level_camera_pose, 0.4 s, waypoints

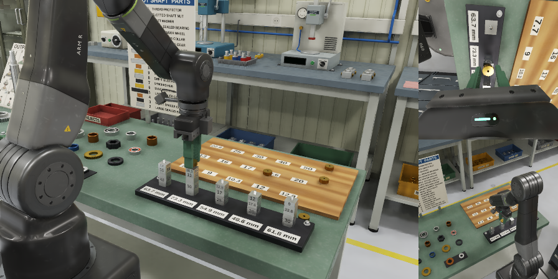R -33 371 803, 0 100 0, 36 0 93, 32. Base. Camera 468, 1 37 93, 100 -2 0
R492593451500600500536500593032 B500500500

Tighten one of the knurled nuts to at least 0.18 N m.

R492593451500600499458500591000
